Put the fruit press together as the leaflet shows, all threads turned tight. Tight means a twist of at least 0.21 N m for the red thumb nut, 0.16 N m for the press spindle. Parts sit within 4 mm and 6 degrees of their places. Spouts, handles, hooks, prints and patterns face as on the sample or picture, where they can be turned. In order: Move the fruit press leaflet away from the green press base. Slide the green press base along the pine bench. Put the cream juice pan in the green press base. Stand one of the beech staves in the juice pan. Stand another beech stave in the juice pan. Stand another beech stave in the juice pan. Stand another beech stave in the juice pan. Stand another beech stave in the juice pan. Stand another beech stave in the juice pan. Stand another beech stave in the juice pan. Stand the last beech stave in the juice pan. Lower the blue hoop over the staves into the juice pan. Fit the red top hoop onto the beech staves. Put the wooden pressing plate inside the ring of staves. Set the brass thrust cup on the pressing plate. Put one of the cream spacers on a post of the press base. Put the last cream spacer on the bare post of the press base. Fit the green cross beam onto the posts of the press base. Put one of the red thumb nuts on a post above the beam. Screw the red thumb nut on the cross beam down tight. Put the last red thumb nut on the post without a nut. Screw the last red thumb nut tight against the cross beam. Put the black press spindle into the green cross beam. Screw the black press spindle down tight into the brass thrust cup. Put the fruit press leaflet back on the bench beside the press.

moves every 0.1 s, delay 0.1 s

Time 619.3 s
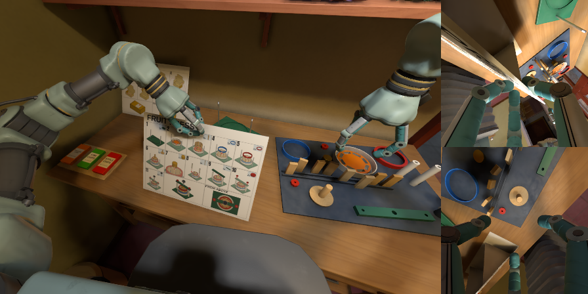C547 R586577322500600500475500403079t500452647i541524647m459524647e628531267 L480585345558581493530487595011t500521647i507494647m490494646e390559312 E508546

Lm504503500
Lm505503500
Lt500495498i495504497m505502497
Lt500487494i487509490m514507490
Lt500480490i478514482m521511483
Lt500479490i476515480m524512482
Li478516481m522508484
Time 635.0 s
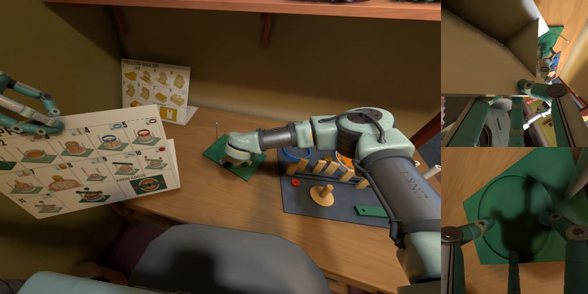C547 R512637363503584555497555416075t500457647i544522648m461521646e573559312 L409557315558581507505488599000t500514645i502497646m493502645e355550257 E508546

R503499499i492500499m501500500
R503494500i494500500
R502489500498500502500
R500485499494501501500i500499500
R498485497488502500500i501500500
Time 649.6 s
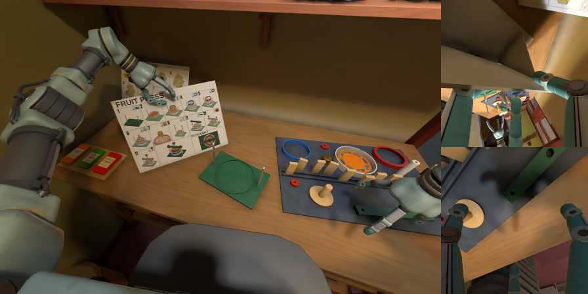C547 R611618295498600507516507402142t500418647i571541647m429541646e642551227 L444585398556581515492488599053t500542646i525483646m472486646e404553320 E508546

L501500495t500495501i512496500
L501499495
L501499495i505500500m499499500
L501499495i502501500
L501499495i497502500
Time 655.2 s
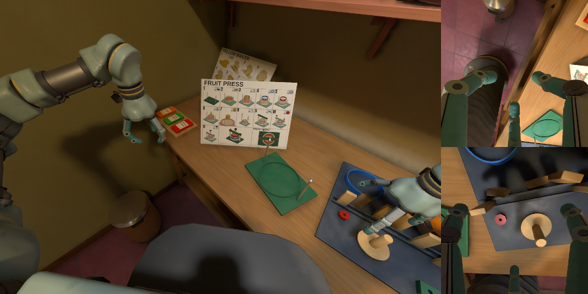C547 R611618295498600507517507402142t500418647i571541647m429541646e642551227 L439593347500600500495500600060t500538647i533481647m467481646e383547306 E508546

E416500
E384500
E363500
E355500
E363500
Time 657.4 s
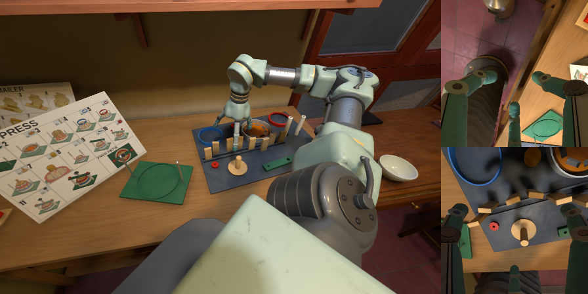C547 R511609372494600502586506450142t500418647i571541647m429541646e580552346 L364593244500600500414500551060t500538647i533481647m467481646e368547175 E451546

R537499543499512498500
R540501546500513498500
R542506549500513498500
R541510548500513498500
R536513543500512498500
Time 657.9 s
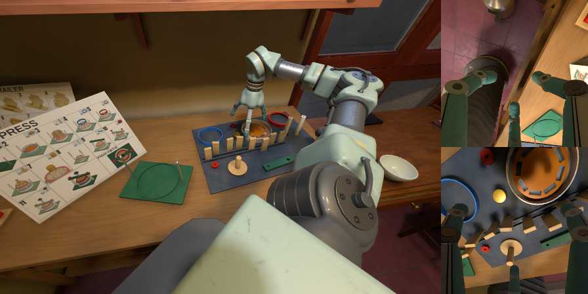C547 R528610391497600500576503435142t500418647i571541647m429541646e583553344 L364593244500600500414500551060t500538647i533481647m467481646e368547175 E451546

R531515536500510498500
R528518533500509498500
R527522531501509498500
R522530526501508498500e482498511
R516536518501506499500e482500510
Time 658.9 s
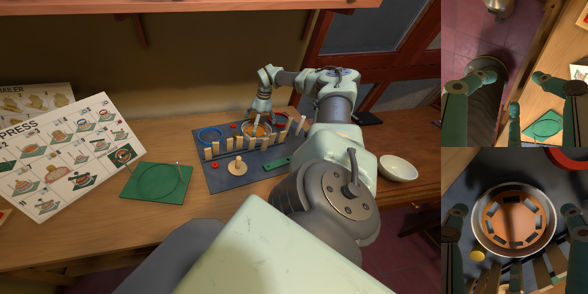C547 R544631411500600500562500422142t500418647i571541647m429541646e574554349 L364593244500600500414500551060t500538647i533481647m467481646e368547174 E451546

hold
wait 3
R500497498
hold
hold
hold
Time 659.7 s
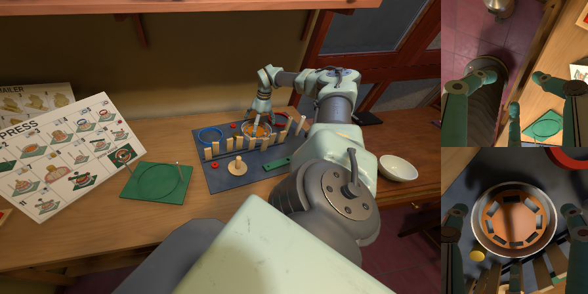C547 R544630411500600500562500422142t500418647i571541647m429541646e574554349 L364593244500600500414500551060t500538647i533481647m467481646e368547175 E451546

hold
Rt500498498i502501499m499501499
Rt500491495i508505496m492505496
R500498498t500482488i517510489m483510489
Rt500477484i521512485m479512485
Rt500482485i517510486m483510486
hold
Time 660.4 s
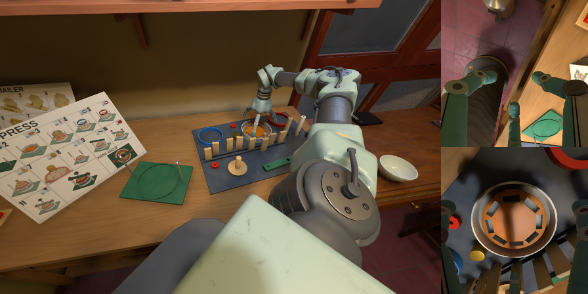C547 R543630411500600500562500422142t500401636i585549638m415549638e575554349 L364593244500600500414500551060t500538647i533481647m467481646e368547175 E451546

Ri505503495
Rm498501498
hold
Rt500509508i492495505m508495505
Rt500513511i488494508m511493508
Ri489494508m511494508
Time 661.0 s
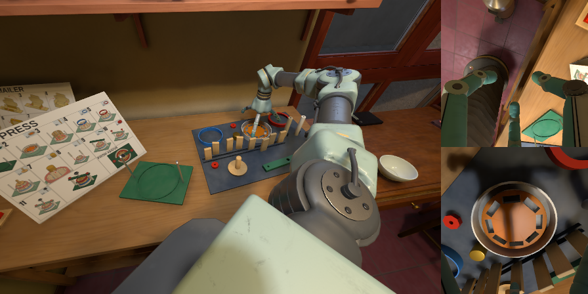C547 R543630411500600500562500422142t500393629i594554630m406554630e575554349 L364593244500600500414500551060t500538647i533481647m467481646e368547175 E451546

Rt500504503m506496505
R500501499t500509504i489494506m511494506
R499506499t500503502i497498503m503498503
R499514498t500503502i497498502m502499502
R500521498t500500501
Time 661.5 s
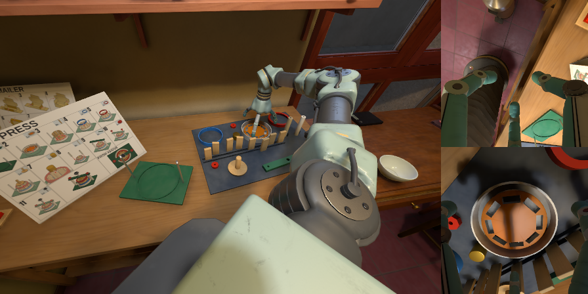C547 R543631411500600500562500422142t500408640i579546640m421545640e574554349 L364593244500600500414500551060t500538647i533481647m467481646e368547175 E451546

R500524498t500508503i487492506m513492506
R500521499t500521508i470482510m531482510
R500515499t500503502i497498502m506497503
Rt500496500i506504498m494504498
Rt500492497i510506495m490506495
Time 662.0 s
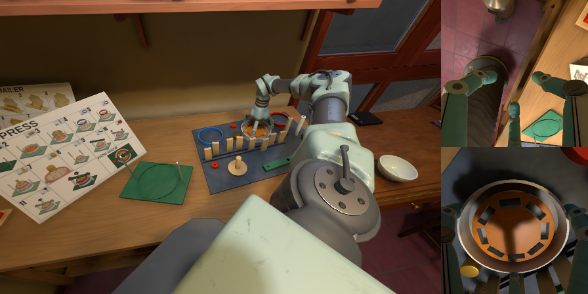C547 R543640411500600500562500422142t500415643i571541644m429541645e572556351 L364593244500600500414500551060t500538647i533481647m467481646e368548175 E451546

Rt500493497i509506495m490505495
Rt500497498i504502498m496502497
Rm499500500
Rt500502501i498499501m502499501
hold
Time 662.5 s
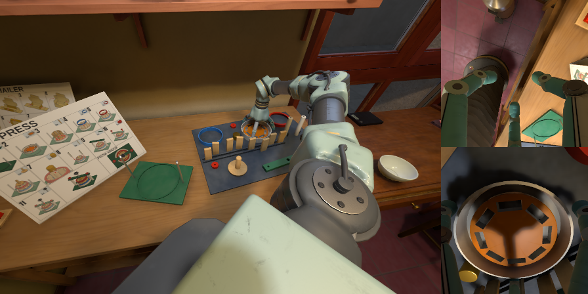C547 R543642411500600500562500422142t500407640i581547640m419546640e571556351 L364593244500600500414500551060t500538647i533481647m467481646e368547174 E451546

R500497498
hold
hold
hold
Rt500505503i497498503m504498503
hold
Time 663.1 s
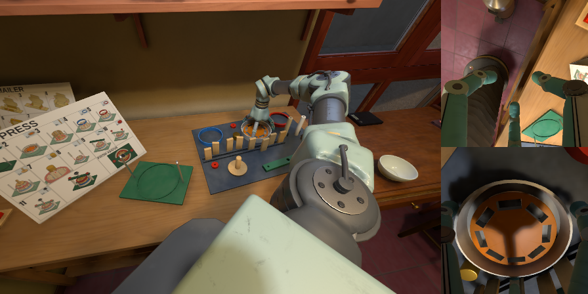C547 R543641411500600500562500422142t500408641i579546641m421546641e572556351 L364593244500600500414500551060t500538647i533481647m467481646e368547175 E451546

Rt500505503i496498503m504498503
Rt500499499i494497503m505497503
Ri494496503m505497503
Rt500500499i499499501m502499501
Rt500515506i481489507m520489507
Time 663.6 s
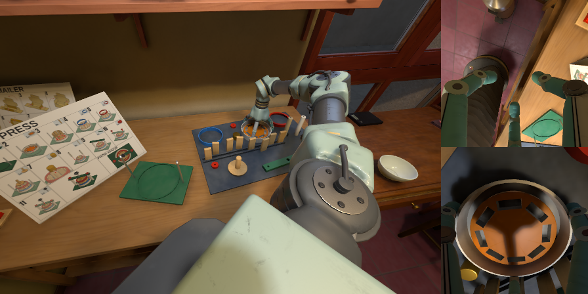C547 R543641411500600500562500422142t500411643i574542645m426542645e572556351 L364593244500600500414500551060t500538647i533481647m467481646e368547175 E451546

Rt500530508i460478507m540477507
Rt500541508i444468503m555468503
Rt500540507
Ri448470502m552470502
Ri449469502
Rm552469502
R500499498499500499500
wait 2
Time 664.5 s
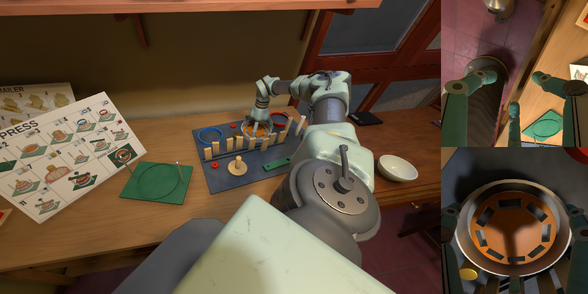C547 R543641411499600501562501422142t500415644i570541646m430540646e572556351 L364593244500600500414500551060t500538647i533481647m467481646e368547175 E451546

R500492499
R500484498
R496469496
R491455492500499500500i449468502
R482443487
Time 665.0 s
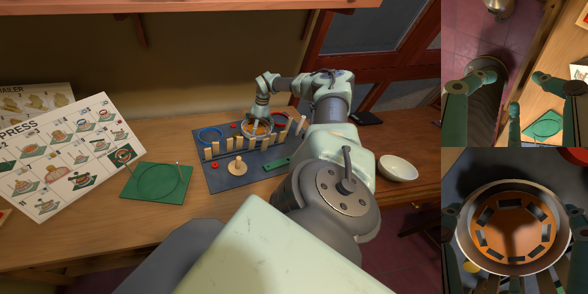C547 R543636410500600500562500422142t500415644i570541646m430540646e573555350 L364593244500600500414500551060t500538647i533481647m467481646e368547174 E451546

R473438481
R459445473500498500500
R447456465i450468502m551468502
R439468460500497500500
R435475457500497500500
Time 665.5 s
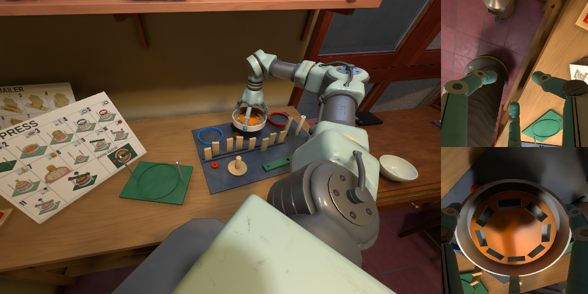C547 R528614401500600500564500423142t500414644i570540646m430540646e576551348 L364593244500600500414500551060t500538647i533481647m467481646e368547175 E451546

R435479456499497500500
R435481455499497500500e467484515
R435482455499497500500e464483515
R435483454i450467502m551467502e459482515
R435484454500497501500e453483515
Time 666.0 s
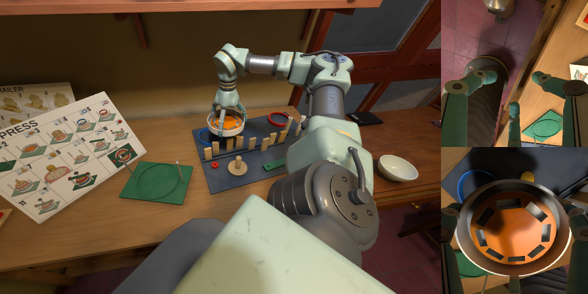C547 R500606383501600500567500426142t500414644i570540646m430540646e566546353 L364593244500600500414500551060t500538647i533481647m467481646e368547175 E451546

R435486453
R436486453500497501500
R436487453500497500500
R436487453500497500500
R435487453500497500500
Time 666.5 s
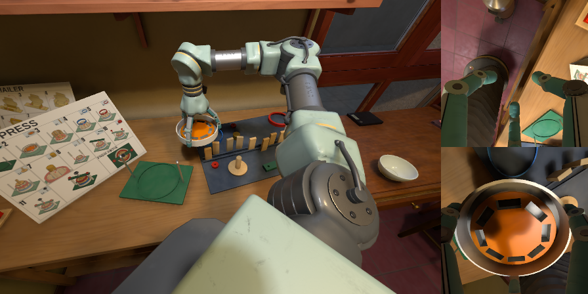C547 R473601363501600500570500429142t500414644i570540646m430540646e546539358 L364593244500600500414500551060t500538647i533481647m467481646e368547175 E451546

R435488453499497501500i451466502m550467502
R436489453499497501500
R439498455
R443510458500498501500
R455529466500498500500
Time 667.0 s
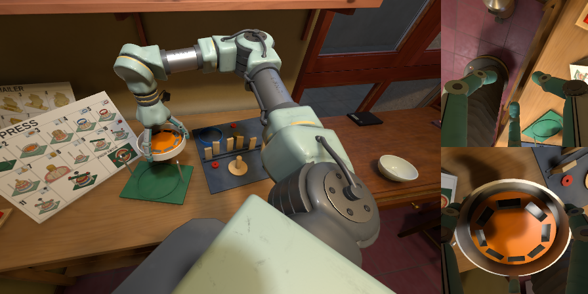C547 R446598344501600500573499432142t500414644i570540646m430540646e518535359 L364593244500600500414500551060t500538647i533481647m467481646e368547175 E451546

R468545476e457524493
R484561487
R496569495
R502568499
R504559501
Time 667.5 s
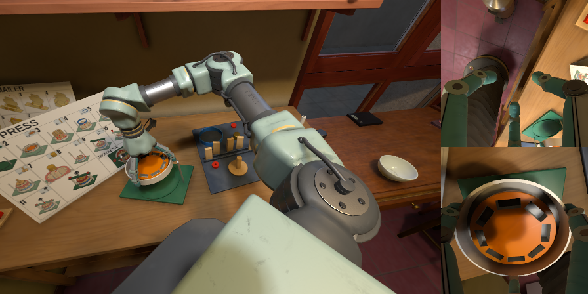C547 R435620336501600500574499433142t500414644i570540646m430540646e501546356 L364593244500600500414500551060t500538647i533481647m467481646e369547175 E451546

R503543500
R502529500
R501515499
hold
hold
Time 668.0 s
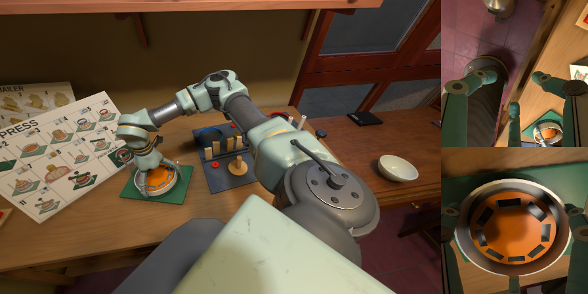C547 R435636336501600500574499433142t500414644i570540646m430540646e500558356 L364593244500600500414500551060t500538647i533481647m467481646e369547174 E451546

Ri452465502m549466502
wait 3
R502499501
hold
hold
R502499500
hold
hold
R501498500
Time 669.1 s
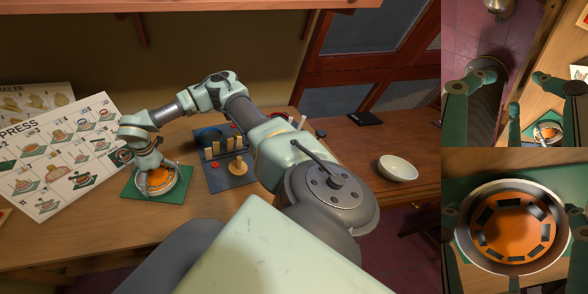C547 R436637337501600500574499433142t500414644i570539646m430540646e501558356 L364593244500600500414500551060t500538647i533481647m467481646e368547175 E451546

R501498500500500501500
R502500499
R502501498501500502500
R502503498
R501503499i453466502m548466502
R501503499
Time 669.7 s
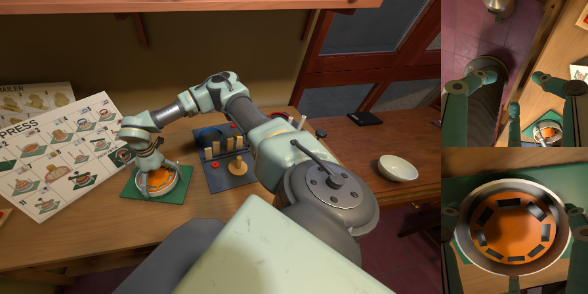C547 R436638337499600500574501433142t500414644i570539646m430540646e501559357 L364593244500600500414500551060t500538647i533481647m467481646e368547175 E451546

R501502500
R501501499
hold
hold
R502500500t500525507i472479506m529479506
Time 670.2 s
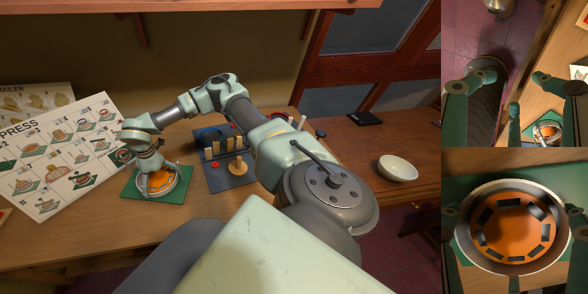C547 R436639337499600501574501433142t500414644i570539646m430539646e501560357 L364593244500600500414500551060t500538647i533481647m467481646e368547175 E451546

Rt500504501i495497502m505497502
Rt500499500i501501500m499501500
Rt500498500i501501500m498501500
Rt500498500i502501500m498501500
R501498500t500497498i503502498m497502498
R501492500t500492494i509506493m491506493
R501484500t500494495i509506493m491507492
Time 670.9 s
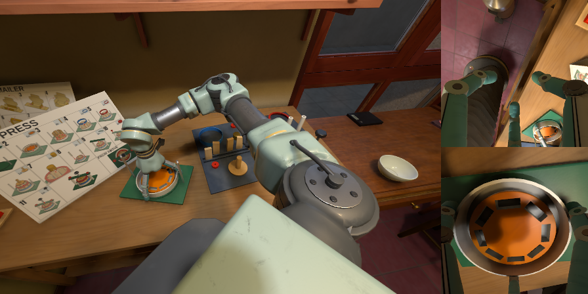C547 R436639337499600501574501433142t500408641i575542644m425542644e501560357 L364593244500600500414500551060t500538647i533481647m467481646e368547175 E451546

R501478499t500498498i506504496m494504496
R501477499t500502501i501501499m499501499
R501484499
hold
hold
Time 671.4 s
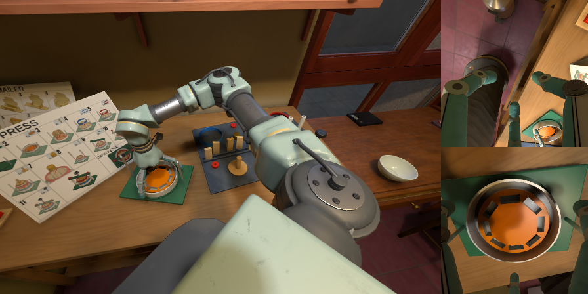C547 R436632337499600501574501433142t500405639i582547639m418547639e502556357 L364593244500600500414500551060t500538647i533481647m467481646e368547175 E451546

R501498500
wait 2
R501499499t500502501i498500501m501499501
Rt500506504i495498504m505497504
Rt500510506i492495506m508495506
Rt500510506i491495506m509495506
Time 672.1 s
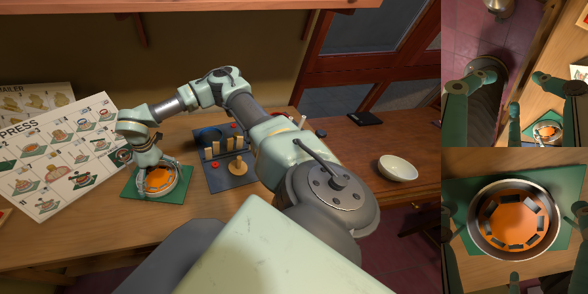C547 R436632337499600501574501433142t500409641i579546641m421546641e502555357 L364593244500600500414500551060t500538647i533481647m467481646e368547175 E451546

Ri493496505
hold
Rm502499501
Rt500501501
R501498500t500505501i496498500m505497501
R501495500t500512501i489494500m512493501
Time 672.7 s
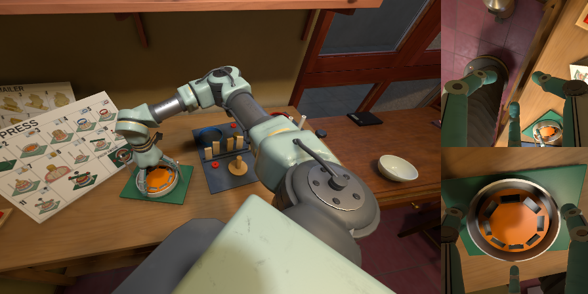C547 R436632337499600501574501433142t500418646i571541647m429541646e502555357 L364593244500600500414500551060t500538647i533481647m467481646e368547175 E451546

R502490500500501500500t500512500
R504483501t500509499i491495499m509495499
R507477503500502500500t500506499i491495499m509495499
R512473508500504500500t500505500i491494500m509495500
R517472513500505500500t500506500i490494500m511494500
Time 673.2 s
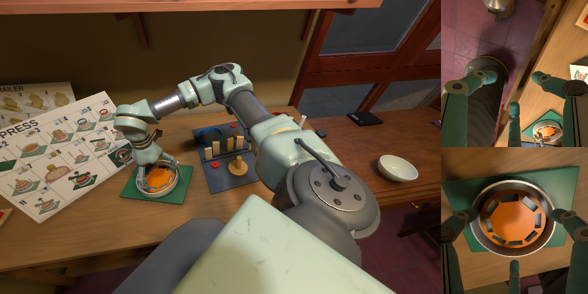C547 R437628337499600501573501432117t500432647i557533647m443533647e503553357 L364593244500600500414500551060t500538647i533481647m467481646e368547175 E451546

R519473515500506500500t500507500i489494500m511494500
R519476515500506500500t500508500i490494500m510494500
R517479514500506500500t500508500i490494500m510494500
R517481514500506499500t500508500i490494500m510494500
R520480515500506499500t500508500i490494500m510494500
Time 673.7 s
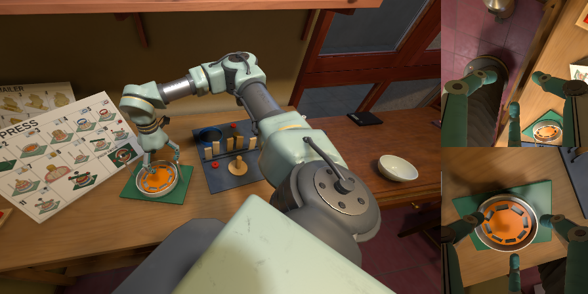C547 R443617343499600501567501426087t500443647i542525647m458524647e512547359 L364593244500600500414500551060t500538647i533481647m467481646e368547175 E451546

R525480516499507500500t500509500i496497500m504497500
R532480518500509500500t500511500i496497500m504498500
R537481520500511500500t500512500
R539484519500512499500t500503500i493496499m507496499
R538488518500511500500t500514497i479488493m521488493
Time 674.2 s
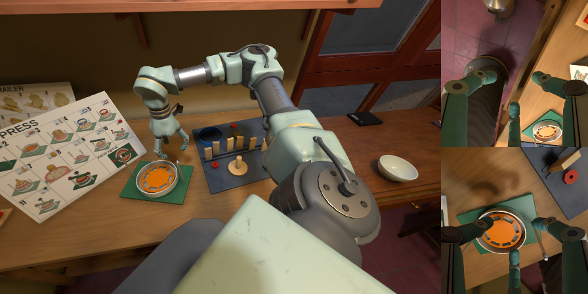C547 R454609350499600501559501419063t500458647i534519647m467519647e524543360 L364593244500600500414500551060t500538647i533481647m467481646e368547175 E451546

R536491515499510500500t500504499i495498499m504497499
R535493513500509500500t500502500i505503501m494503501
R536495513500510499500
R537497514500510499500
R537500515500511499500
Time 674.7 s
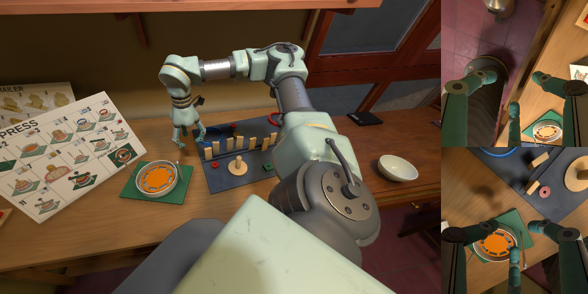C547 R469606357499600500545501411053t500464646i529517646m471517646e540542360 L364593244500600500414500551060t500538647i533481647m467481646e368547175 E451546

R535504514500510500500
R528513511500508500500
R520521508500505500500
R513526505500503499500
R508526503500503499500
